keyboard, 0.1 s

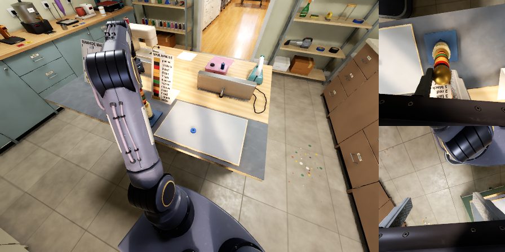R 348 303 -66, 0 100 0, -82 0 57, 110. L -256 406 588, 0 100 0, -82 0 58, 31. Camera 652, 0 78 62, 100 0 0

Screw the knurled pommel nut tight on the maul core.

L> e11 x31
